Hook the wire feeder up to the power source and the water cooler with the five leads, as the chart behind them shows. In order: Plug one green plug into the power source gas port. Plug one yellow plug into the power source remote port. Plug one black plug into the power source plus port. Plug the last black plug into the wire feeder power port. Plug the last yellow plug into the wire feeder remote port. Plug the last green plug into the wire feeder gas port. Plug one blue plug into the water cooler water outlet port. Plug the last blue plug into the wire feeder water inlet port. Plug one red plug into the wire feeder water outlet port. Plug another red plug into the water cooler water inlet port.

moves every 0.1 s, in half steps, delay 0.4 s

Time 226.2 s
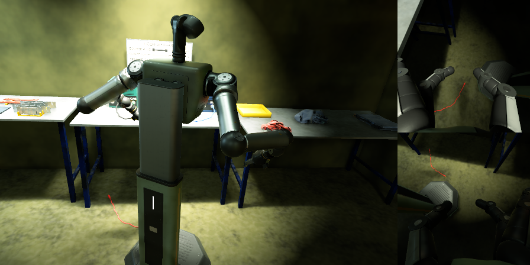C524 R581671548472574561591500542043t500469644i523601631m500530646r477600631e541604468 L428676667570570514516504401035t500527645i523398630m500475647r477399631e356618587

L485530484503532504500
L490518491500520502500
hold
L500500498
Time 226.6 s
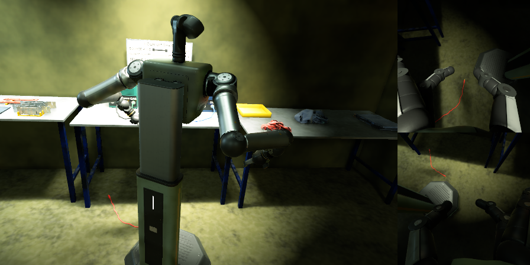C524 R581671548472574561591500542043t500469644i523601631m500530646r477600631e541604468 L424685663570571495487506401035t500527645i523398630m500475647r477399631e352612600

hold
hold
hold
hold
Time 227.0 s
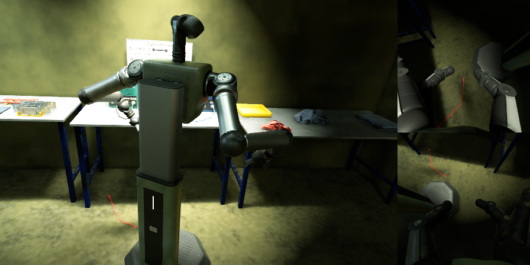C524 R581671548472574561591500542043t500469644i523601631m500530646r477600631e541604468 L423687662569572489478506403035t500527645i523398630m500475647r477399631e351610605

R500506500e500506500 L502506500e500506498
R500514500e500514500 L502514500e500514498
R502520500e500522500 L500520500e500520498
R502524500e500526500 L500524500e500526498
R500532500e500532500 L500530500e500534498
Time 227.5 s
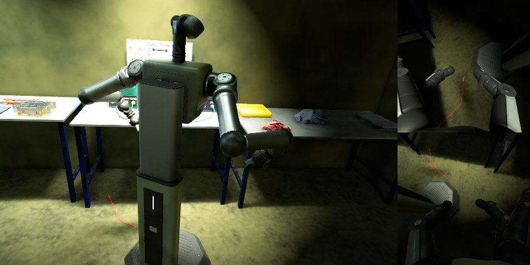C524 R581672548472574561591500542043t500469644i523601631m500530646r477600631e541605468 L423688662569572489478506403035t500527645i523398630m500475647r477399631e351611604

R500538500e500538500 L502538502e500538500
R500544500e500542500 L502544500e500540500
R502550500e500544502 L500548500e502544500
R502548500e500544502 L500546500e502542500
